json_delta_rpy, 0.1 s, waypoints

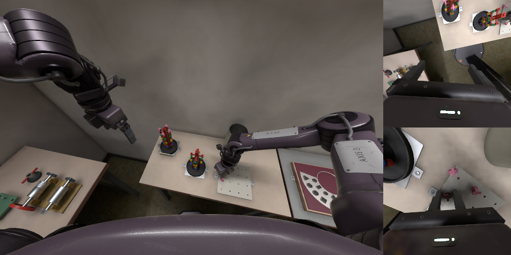R 386 -182 27, 0 0 -100, 44 -90 0, 29. L 394 241 404, 0 0 -100, -50 -87 0, 110. Base. Camera 131 -1 756, 62 -1 -78, -2 -100 0

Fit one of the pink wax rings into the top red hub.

{"right": {"position": {"x": 0.2, "y": 0.0, "z": 0.5}, "grip": 0.19}, "left": {"position": {"x": -0.1, "y": -0.9, "z": 0.2}, "rotation": {"roll": -0.1, "pitch": 0.0, "yaw": 0.0}}, "base": {"forward": -0.5, "left": 0.1, "turn_left": 0.0}}
